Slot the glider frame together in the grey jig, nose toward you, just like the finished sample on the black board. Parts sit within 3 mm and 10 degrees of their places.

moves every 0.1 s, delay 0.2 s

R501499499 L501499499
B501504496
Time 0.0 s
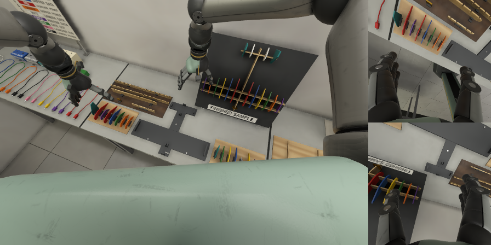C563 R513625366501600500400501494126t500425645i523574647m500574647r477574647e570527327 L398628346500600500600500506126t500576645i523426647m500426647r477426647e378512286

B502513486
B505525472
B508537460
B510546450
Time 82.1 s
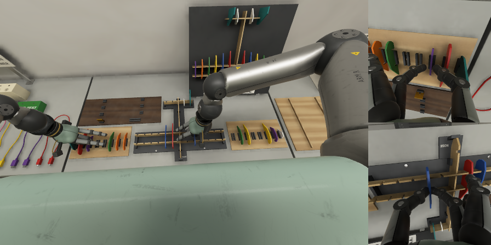C563 R512653312487599500401487495000t500492644i523579645m500507646r477584643e589556325 L382659306514599502401514495012t500515645i523399630m500486646r477398629e353551243

R500505499 L501504499
R501505499 L501503500
R501505499 L501502500
R501505499 L501502499
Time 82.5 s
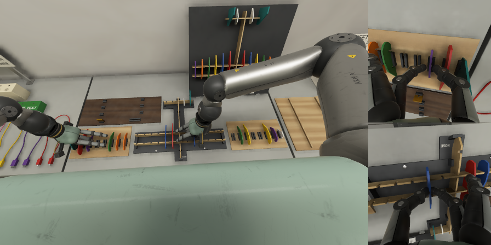C563 R512655312486599500401486495000t500492644i523579645m500507646r477584643e589558324 L382661306514599501401514495012t500515645i523399630m500486646r477398629e353551244

R501504499
R501502499
hold
hold
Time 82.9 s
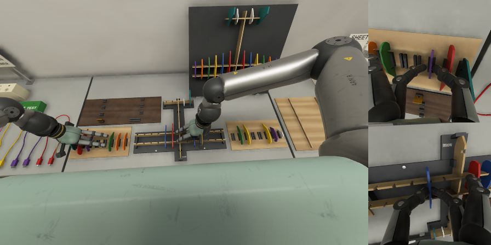C563 R512657312486599500401486495000t500492644i523579645m500507646r477584643e589559324 L382662306514599502401514495011t500515645i523399630m500486646r477398629e353551245

Rt500512494m500480489r500503498 L499501499t500498500m500502500
R501499499t500502499m500496499r500501500 Lt500496500m500504500
Rt500499500m500501500 L499501498t500496500
Lt500496501m500504501
Rt500499500 Lt500497501m500504501
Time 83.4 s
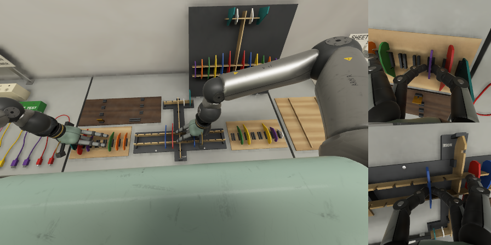C563 R512657312486599500401486495000t500491644i523579645m500509647r477584643e589559324 L381663306514599502401514495004t500511644i523399630m500489646r477398629e353551245

Rm500500499r500499501 Lt500496501m500505500
Rt500496500i500504498m500504500r500503498 Lt500497498i500499499m500507496r500501501
R501498499t500495500m500505500 L501497500t500489494i500502501m500519489r500504504
R501490499m500504500e500489502 L503487500t500482489i500505504m500529482r500506505
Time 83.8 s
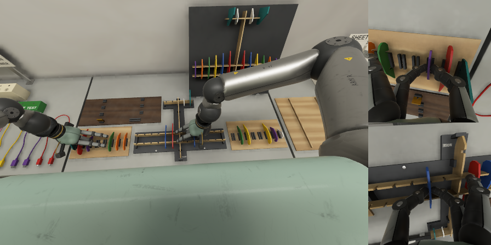C563 R512657312486599500401486495003t500489645i523580645m500510646r477585643e589559324 L381663306514599501401514495000t500509645i523399631m500491647r477398629e353551245

R503482500i500511493m500502500r500510493e502485501 L508476500t500480488i500507505m500530481r500506505
R515485500i500513492r500515490 L523473501i500505504r500506505
R529492500i500513491 L538477501i500503502m500530482r500506505
R542497502i500511492r500509493 L549481503t500481490i500501501r500507505
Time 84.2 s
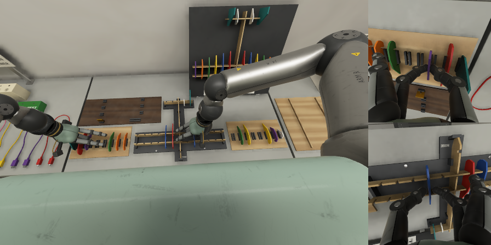C563 R515652312486599500401486495011t500485645i523590639m500514646r477589640e593555324 L386656306514599502401514495000t500507644i523409639m500492646r477404635e354550243

R549499503i500508493r500504497 L552487503i500501501e503496530
R552500502r500504497 L553491502i500502501e505495536
R552501501i500502498 L553494502i500501501r500504502
R551502501i500504496r500504496 L552496501r500505503
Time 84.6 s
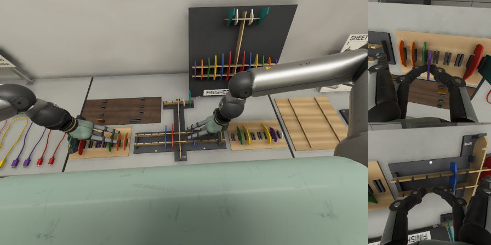C563 R534652313486599500401486495011t500485645i523600632m500514646r477596635e612553311 L407650307514599502401514495000t500507644i523411640m500492646r477411640e354549254

R552502502500499499500i500504496r500504496e537494459 L553498502
R553502503e533492458 L552500502r500505502
R551503503i500504496r500502498 L549502502
R551504502i500504496 L540504501
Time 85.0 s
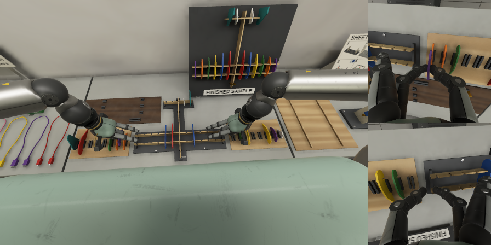C563 R557652314486599499401486494011t500485645i523599632m500514646r477597634e630550292 L430648309513599502401513495000t500507644i523412641m500492646r477416643e361549274

R549506501 L527505501i500499499r500504502
R538506501 L513503500e511500515
R525506501i500504496
R511503500
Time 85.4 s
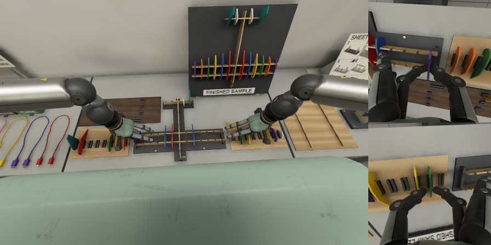C563 R577655315486599499401486494011t500485645i523599633m500514646r477596635e638551275 L442650309513599501401514495000t500507644i523414642m500492646r477421644e368550287

hold
Ri500504496
hold
R500499499
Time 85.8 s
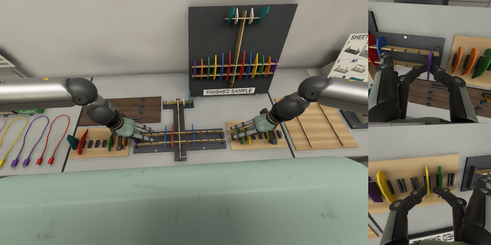C563 R580656316486599499401486494011t500485645i523598633m500514646r477596635e639551273 L442650309514599501401514495000t500507644i523416643m500492646r477422645e368550287

hold
R499499500i500504496 L499500498
L498500499
R499499499 L498500499
hold
Ri500504496
